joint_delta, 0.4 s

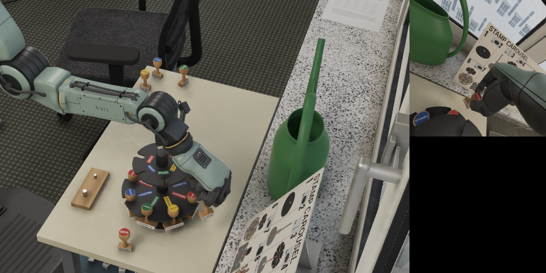R joints -5 24 75 -3 -62 5, 744 64 870, 1 -1 -100, 100 1 1, 9, tips 19 36 148, 21 75 150, 9 53 77, -13 50 68. Torso joints 725. Camera 1156 -827 2032, -31 64 -70, 88 47 4

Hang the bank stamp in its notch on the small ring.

R536520511697430181491t501509498i501491498m500500500r500500500
